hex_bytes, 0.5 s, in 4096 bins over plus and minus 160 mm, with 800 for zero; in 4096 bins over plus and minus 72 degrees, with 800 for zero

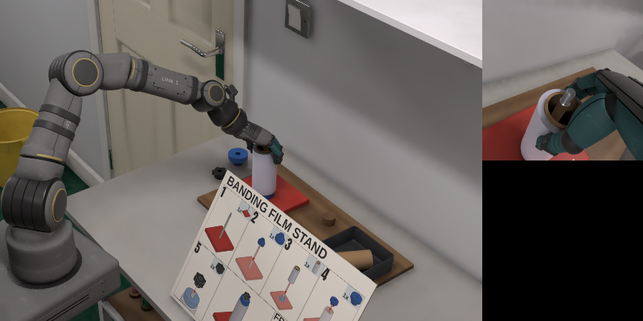R 74 1053 1567, 18 92 34, 89 0 -46, 51, tips 13 8 104, 18 71 105, 3 72 105. Camera 2050, 1 57 82, 100 -2 0

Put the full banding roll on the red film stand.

8087FE7F48048027F14CF7ED66A84D8119278287F78BA81A
